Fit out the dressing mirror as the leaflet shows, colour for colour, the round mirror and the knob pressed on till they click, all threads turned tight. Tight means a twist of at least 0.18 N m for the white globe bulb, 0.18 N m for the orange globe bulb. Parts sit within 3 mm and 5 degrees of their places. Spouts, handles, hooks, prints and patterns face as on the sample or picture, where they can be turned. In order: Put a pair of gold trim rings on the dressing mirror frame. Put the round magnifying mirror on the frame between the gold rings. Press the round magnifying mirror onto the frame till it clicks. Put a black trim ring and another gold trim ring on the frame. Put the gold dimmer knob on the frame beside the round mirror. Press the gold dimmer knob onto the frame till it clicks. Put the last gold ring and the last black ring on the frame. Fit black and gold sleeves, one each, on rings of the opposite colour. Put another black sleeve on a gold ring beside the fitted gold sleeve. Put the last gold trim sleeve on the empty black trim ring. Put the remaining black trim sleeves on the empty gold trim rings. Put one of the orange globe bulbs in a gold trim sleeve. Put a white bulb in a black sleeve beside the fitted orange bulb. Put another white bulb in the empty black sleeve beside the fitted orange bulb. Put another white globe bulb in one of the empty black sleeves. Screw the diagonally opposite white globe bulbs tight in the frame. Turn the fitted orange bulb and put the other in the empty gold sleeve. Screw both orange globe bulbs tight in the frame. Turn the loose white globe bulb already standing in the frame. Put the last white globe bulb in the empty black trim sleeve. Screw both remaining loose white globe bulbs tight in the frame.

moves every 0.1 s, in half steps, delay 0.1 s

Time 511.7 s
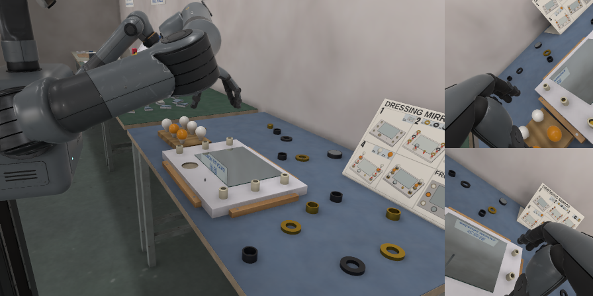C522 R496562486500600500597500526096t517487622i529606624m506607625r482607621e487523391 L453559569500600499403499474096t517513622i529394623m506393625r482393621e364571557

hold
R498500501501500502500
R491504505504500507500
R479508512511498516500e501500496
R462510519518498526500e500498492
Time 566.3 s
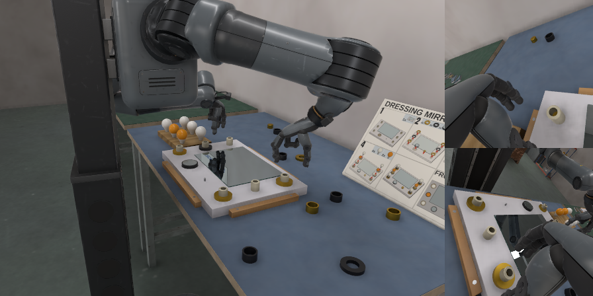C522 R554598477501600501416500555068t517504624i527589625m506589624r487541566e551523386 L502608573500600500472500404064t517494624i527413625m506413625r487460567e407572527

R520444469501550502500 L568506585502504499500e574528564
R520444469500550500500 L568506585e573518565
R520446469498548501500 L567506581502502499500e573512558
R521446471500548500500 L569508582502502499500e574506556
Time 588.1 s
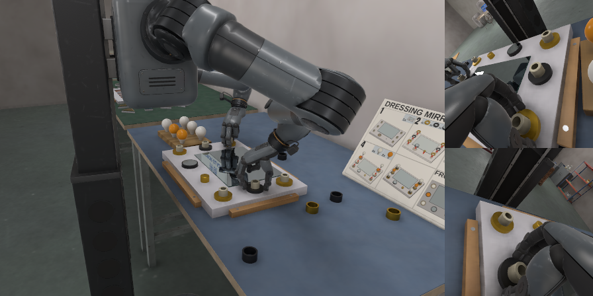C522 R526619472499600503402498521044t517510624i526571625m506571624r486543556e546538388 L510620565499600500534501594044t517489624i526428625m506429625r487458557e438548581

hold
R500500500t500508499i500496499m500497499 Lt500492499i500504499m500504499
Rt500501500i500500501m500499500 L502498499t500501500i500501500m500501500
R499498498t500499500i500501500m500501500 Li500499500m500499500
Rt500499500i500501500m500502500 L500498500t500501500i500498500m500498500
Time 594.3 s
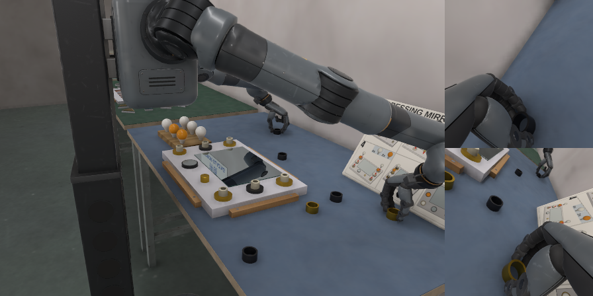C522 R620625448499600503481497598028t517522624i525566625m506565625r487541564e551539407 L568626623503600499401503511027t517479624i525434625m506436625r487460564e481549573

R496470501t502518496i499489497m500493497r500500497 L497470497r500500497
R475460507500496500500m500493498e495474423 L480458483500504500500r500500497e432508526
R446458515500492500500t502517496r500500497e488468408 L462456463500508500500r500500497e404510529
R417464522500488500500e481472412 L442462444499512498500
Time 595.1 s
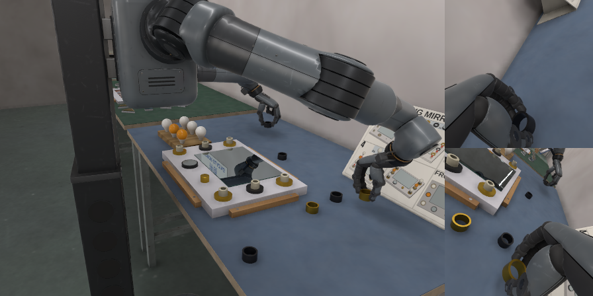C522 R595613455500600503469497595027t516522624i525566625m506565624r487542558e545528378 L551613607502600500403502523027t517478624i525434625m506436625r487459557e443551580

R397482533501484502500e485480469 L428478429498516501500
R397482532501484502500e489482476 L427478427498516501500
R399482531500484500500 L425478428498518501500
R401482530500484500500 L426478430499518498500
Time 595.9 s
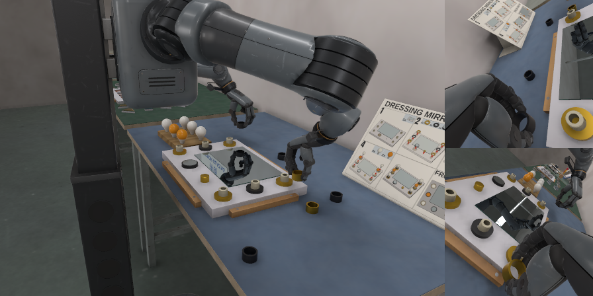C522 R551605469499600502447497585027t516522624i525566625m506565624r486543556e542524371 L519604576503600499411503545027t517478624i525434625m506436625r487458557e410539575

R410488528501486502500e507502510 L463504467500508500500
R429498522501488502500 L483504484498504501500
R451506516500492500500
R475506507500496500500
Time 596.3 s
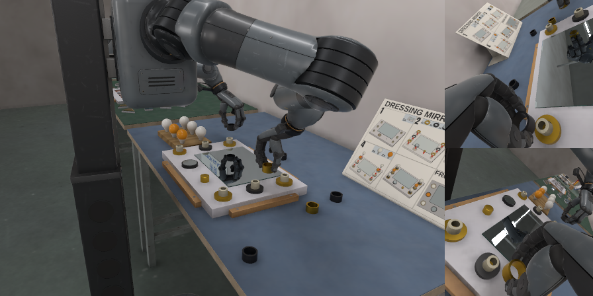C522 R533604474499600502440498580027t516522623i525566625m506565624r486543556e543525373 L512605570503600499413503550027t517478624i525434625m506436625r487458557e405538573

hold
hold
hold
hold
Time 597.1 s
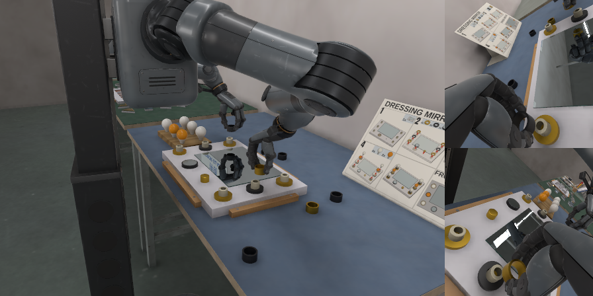C522 R529607474498600502439497579027t516522623i525566625m506565624r486543556e542527373 L512607569502600499413502550027t517478624i525434625m506436625r487458557e405538572

R483522490 L494524487
R490518495 L498520492
R498514499 L499516498
R500514500 L501514502
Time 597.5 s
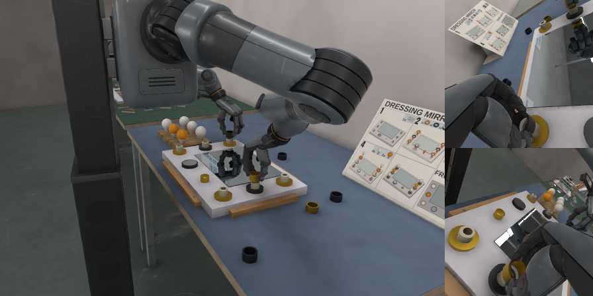C522 R527611472498600502439497579027t516522623i525566625m506565624r486543556e541529372 L511612567502600499413502550027t517478624i525434625m506436625r487458557e405540571

R500514500 L500514500
R500516500 L499516498
R500520500 L499522498
R500518500 L502520501
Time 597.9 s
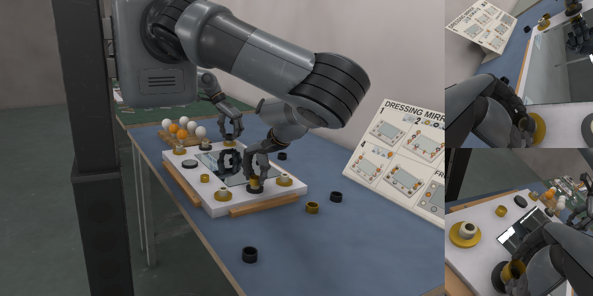C522 R527614472498600502439497579027t516522624i525566625m506565624r486543556e541531373 L511615567502600499413502550027t517478624i525434625m506436625r487458557e406542571

R500514500 L501514502
R500508500
L500502500
hold
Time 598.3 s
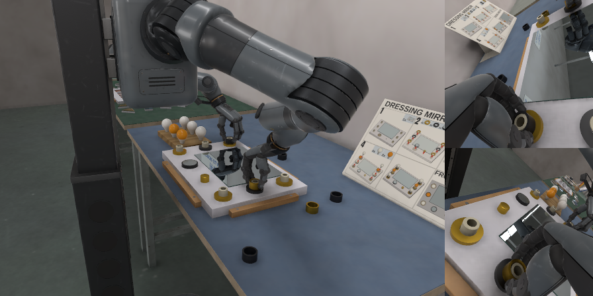C522 R527616472499600502439497579027t516522623i525566625m506565624r486543556e540532373 L511617567502600499413502550027t517478624i525434625m506436625r487458557e406542571

hold
R500500500t502513497i499492498m500495498 L500500500t500488498i500506498m500506498r500499500
R500498500t501504499i500497499m500498499 L500498500t500496499i500502499m500502499
Rt500499500i500501500m500501500 Lt500501500i500499500m500499500r500501500
Rt500499500 Lt500501500i500499500m500499500r500501500
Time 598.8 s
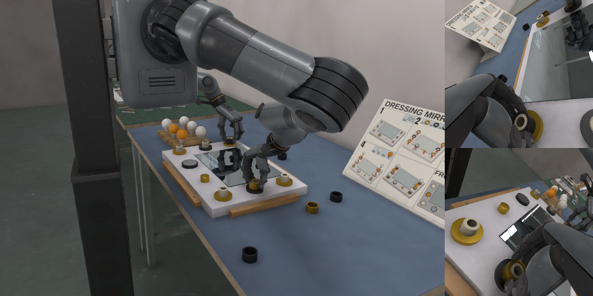C522 R527616472498600502439497579029t517521623i525567625m506565624r486543556e540532373 L511617567502600499413502550029t517480624i525433625m506435625r486458557e406542571

Rt500499500i500502500m500502500 Lt500501500i500498500m500498500
R500498500t500498500i500502500m500503500 L500498500t500502500i500498500m500498500
R502496499t500495500i501507500m500508500r500499502 L500496500t500505500i501493500m500493500r500500502
R502492499t500491500i501512500m500513500r500499505 L500492500t500509500i501488500m500487500r500501505
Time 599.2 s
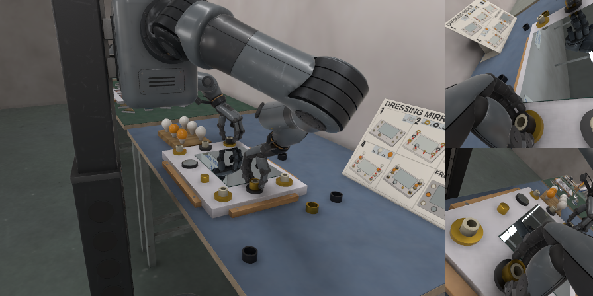C522 R527616472498600502439497579036t517518624i526571625m506570625r486542556e540531373 L511617567502600499413502550036t517482624i526429625m506431625r487458557e406542571

R505478495500502500500t500494500r500498506 L499478498t500511500i501487500m500485500r500502506
R513466488500506500500t500498500r500498506 L504462493t500506500r500501506
R533460470500514500500r500499505 L521456471500502500500t500501500r500500505
R553460454500522500500r500500504 L540458449
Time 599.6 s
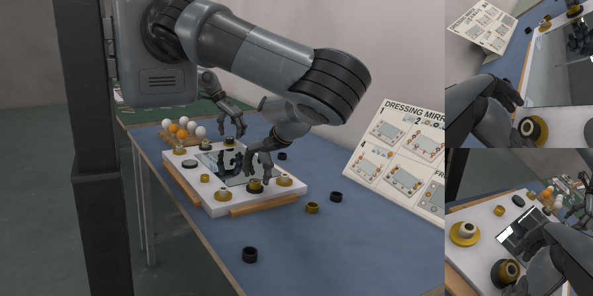C522 R530609469499600502443498582051t517513624i527580625m506580625r487540564e539526369 L513610564502600499414502550058t517491624i527417625m506417625r487460565e406540572

R566462441500526500500 L556474432500502500500
R572464438498526501500 L562490424498502501500
R574464437498526501500 L565500421498502499500e560558498
R576466437498528501500 L564504419499504498500e564564490
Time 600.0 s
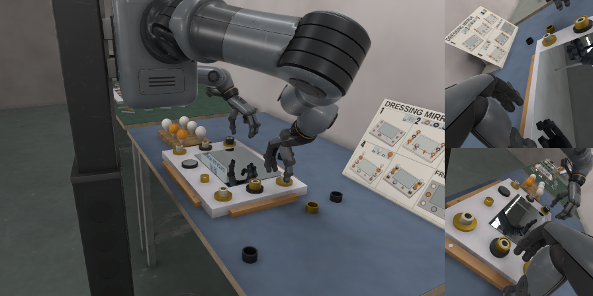C522 R546601456499600502461498592051t517513624i527581625m506580625r487540566e532513359 L526607548501600498414502552057t517490624i527416625m506416625r487460566e417549573

R573466435498528501500 L561506422e568560485
R575466435499528498500 L563506422e571558480
R573466435499526498500 L562506420499502498500e574554475
R571468436498526501500 L563506422e575550470
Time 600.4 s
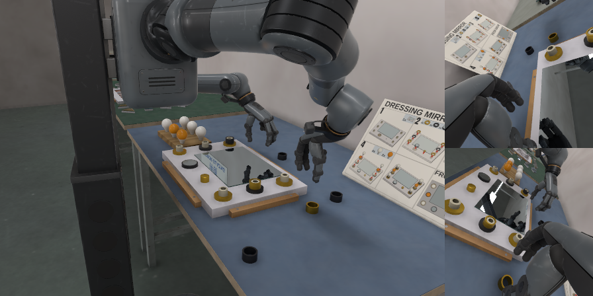C522 R562593441500600502481498598051t517513624i527581625m506580625r487540566e524503354 L539608531501600499416502553057t517490624i527416625m506416625r487460566e433562569

R574466437498528501500 L563506422499502498500
R575466435498528501500 L563506422499504498500
R573466435498526501500 L561506422
R572468438500526500500 L561508422
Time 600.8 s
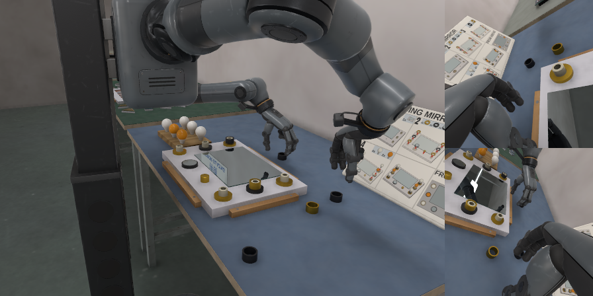C522 R578586427500600501502499600051t517513624i527581625m506580625r487540566e520498352 L554610513502600499417502555057t517490624i527416625m506416625r487460566e451571561

R568468439500526500500 L563508422500502500500
R565470442498524501500 L565506421
R553476454498520501500 L563506422499502498500
R537484469499514498500 L561506422499504498500
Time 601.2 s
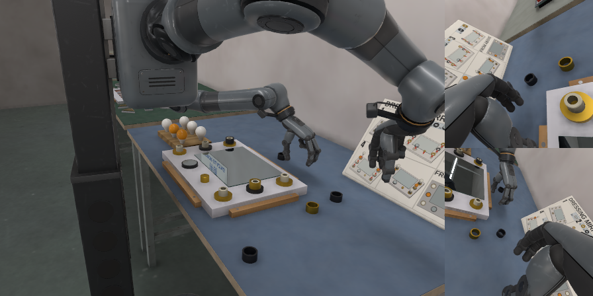C522 R592579415499600500519500598051t517513624i527581625m506580625r487540566e519496352 L568612496501600499417502556057t517490624i527416625m506416625r487460566e468574551

R518490484499508498500 L563506422
R505496495 L562508424499502498500
R500500500 L560510425498502499500
L555512430498502499500e567474464
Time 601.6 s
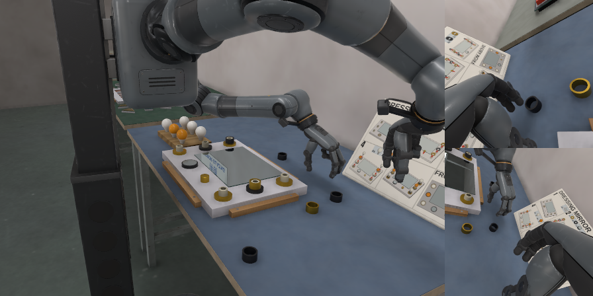C522 R594578413500600500523500597051t517513624i527581625m506580625r487540566e519496352 L581613479501600499419502558057t517490624i527416625m506416625r487460566e484572538

L541518449e556468486
L526520468e540474495
L513512486
L503504497
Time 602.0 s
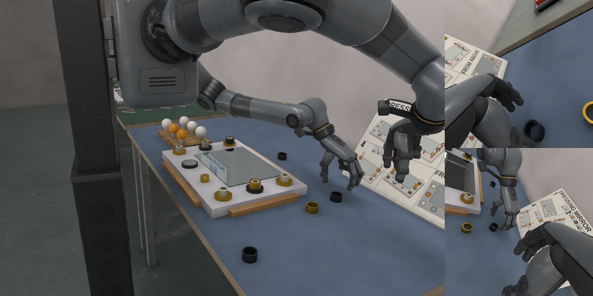C522 R594578413500600500523500597051t517513624i527581625m506580625r487540566e519496352 L588617470502600499419502559057t517490624i527416625m506416625r487460566e493567536

hold
L498500501500502500500
hold
hold
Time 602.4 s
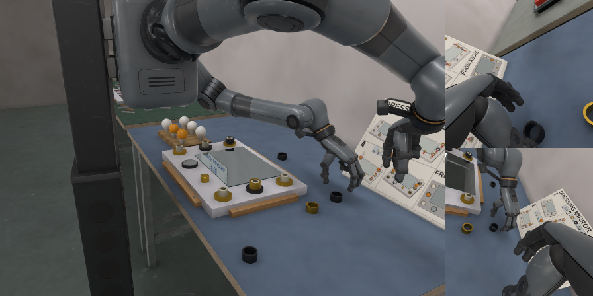C522 R594578413500600500523500597051t517513624i527581625m506580625r487540566e519496352 L588617470502600499419502559057t517490624i527416625m506416625r487460566e493567536

L501516504t500496500i500502500m500503500
L502530506t500494500i500504500m500505500
L501536502502500499500i500504500m500505500
L501536502t500496500i500505500m500506500
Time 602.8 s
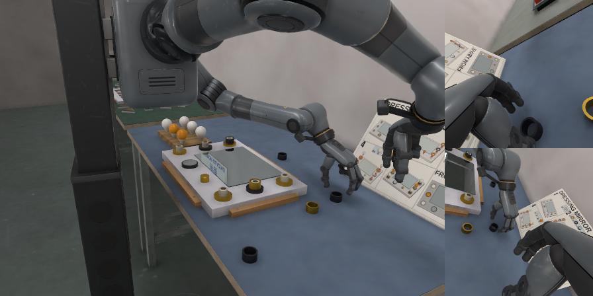C522 R594578413500600500523500597051t517513624i527581625m506580625r487540566e519496352 L588622471502600499419502559048t517485624i527420625m506420625r487460566e493567535

L500530500t500496500i500505500m500506500
L500520500i499506500m500506500
L500508500t500496500i499506500m500506500
Lt500496500i499506500m500506500
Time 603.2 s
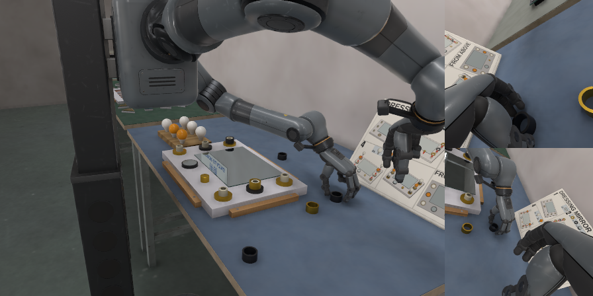C522 R594578413500600500523500597051t517513624i527581625m506580625r487540566e519496352 L588627471502600500419502559037t517481624i526427625m506428625r487460566e493568533

Lt500496500i499506500m500506500
Lt499496500i499506500m500506500
Lt499495500i499506500m500506500
Lt500497499i500503499m500502499
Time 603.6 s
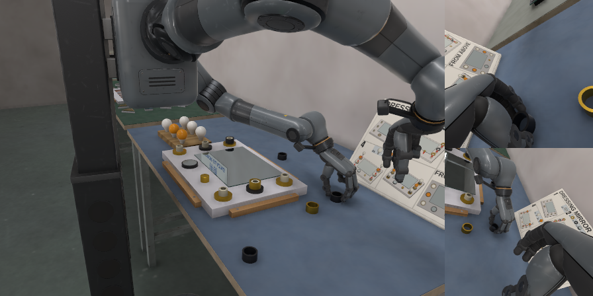C522 R594578413500600500523500597051t517513624i527581625m506580625r487540566e519496352 L588627471502600499419502559029t516479624i525433625m506434626r487460566e493568533

Lt501490498i500504499m500503498r500500499
L500496500t502484496i500506498m500506497r500500497
L500484500t502483496i499508498m500507497
L499472502t502483496i499509497m500508497r500500497
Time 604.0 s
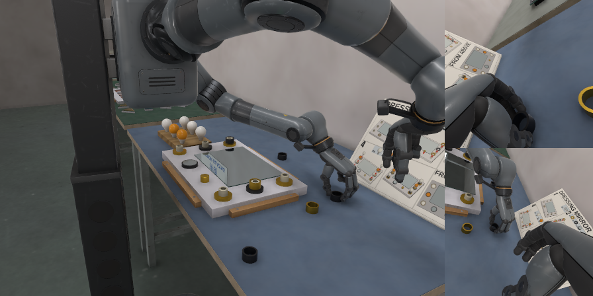C522 R594578413500600500523500597051t517513624i527581625m506580625r487540566e519496352 L588625471502600499419502559027t517477623i525433625m506434625r487460564e493568534

L482460509r500500497e495494535
L463450517e481498549
L441450527i499509498m500508497r500500497e460508555
L424456534
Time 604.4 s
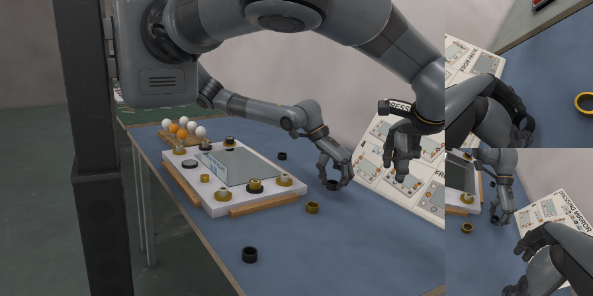C522 R594578413500600500523500597051t517513624i527581625m506580625r487540566e519496352 L581616474503600500419502559026t517477623i525433625m506435624r487459560e488568543

L415460539498500501500r500499497
L415462539
L419466538
L426472534r500499499
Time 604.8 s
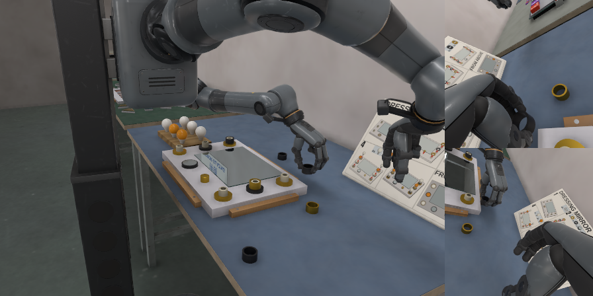C522 R594578413500600500523500597051t517513624i527581625m506580625r487540566e519496352 L563607483503600499419503559026t517477623i525433625m506435624r487459558e473570555

L441484527
L457496518
L478500510
L493500504
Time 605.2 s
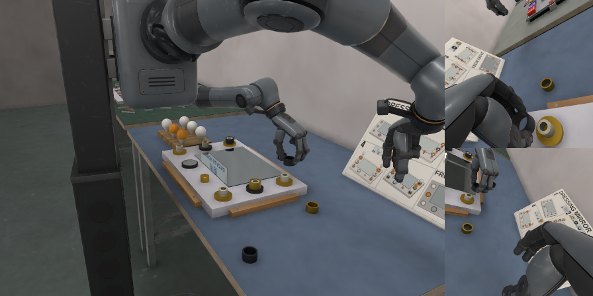C522 R594578413500600500523500597051t517513624i527581625m506580625r487540566e519496352 L553605487503600499419503559026t517477623i525433625m506435624r486458557e465569560

hold
hold
L495512491499500502500
L489522484
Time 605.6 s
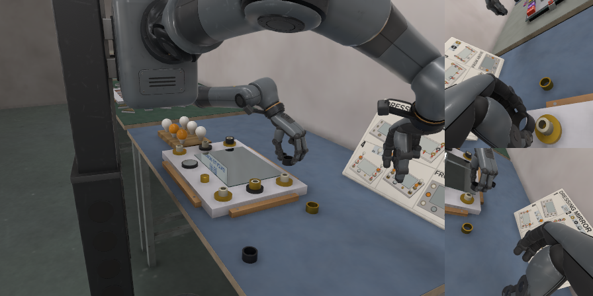C522 R594578413500600500523500597051t517513624i527581625m506580625r487540566e519496352 L553606487502600498419502559026t517477623i525433625m506435624r486458557e465570560

L489526484
L492524486
L495520491
L497516497
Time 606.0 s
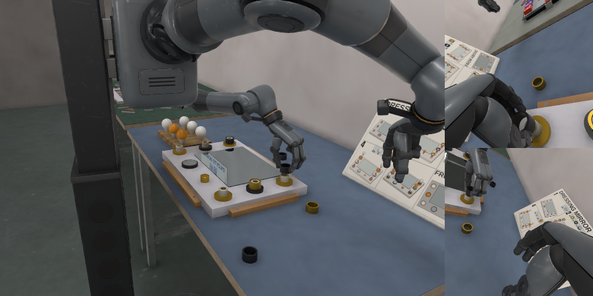C522 R594578413500600500523500597051t517513624i527581625m506580625r487540566e519496352 L551611484501600498419502559026t517477623i525433625m506435624r486458557e463571557

L500514500
L501514502
L501516502
L500518500
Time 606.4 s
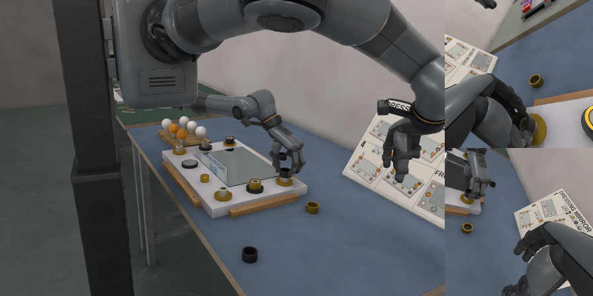C522 R594578413500600500523500597051t517513624i527581625m506580625r487540566e519496352 L551615484501600498419502559026t517477623i525433625m506435624r486458557e462572557

L500516500
L500514500
L498508501
hold
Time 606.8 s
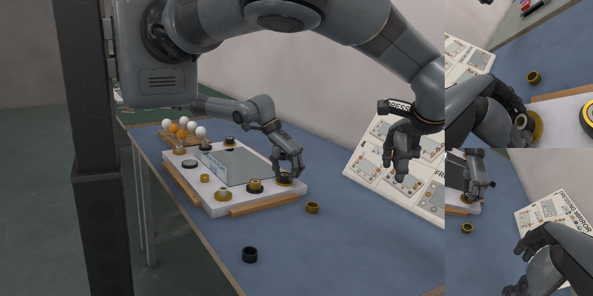C522 R594578413500600500523500597051t517513624i527581625m506580625r487540566e519496352 L551618484501600498419502559026t517477623i525433625m506435624r486458557e462572556

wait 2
Lt501491499i500505499m500504499
L500498500t500501500i500501500m500501500
Li500499500m500499500
Lt500501500i500498500m500498500
Lt500501500i500498500m500498500
L500498500t500502500i500497500m500497500
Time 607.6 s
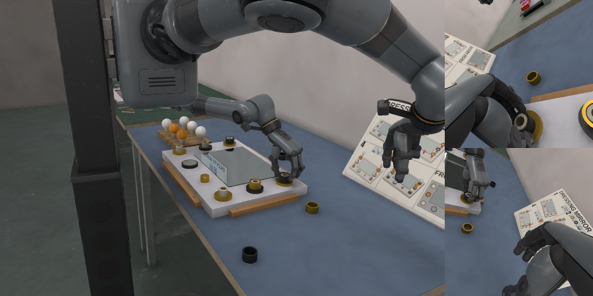C522 R594578413500600500523500597051t517513624i527581625m506580625r487540566e519496352 L551617484501600498419502559031t517479624i526431625m506433625r486458557e462572556

L500496500t500508500i501491500m500490500r500501504
L500492500t500512500i501486500m500485500r500501505
L502478499t500509500r500501505
L505464495500502500500t500504500r500501505
